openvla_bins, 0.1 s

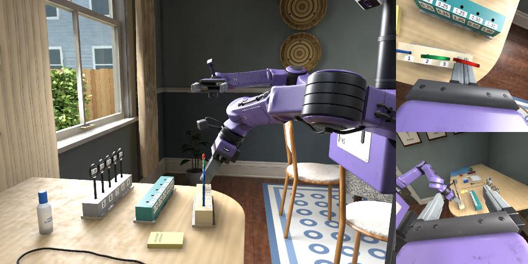R 35 -157 1110, -26 25 -93, -96 -4 26, 94. L 24 130 873, -48 86 17, 1 -19 98, 4. Camera 364, 0 -98 -19

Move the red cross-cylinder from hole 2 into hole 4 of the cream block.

128 128 128 128 128 128 255 128 129 128 128 128 128 0
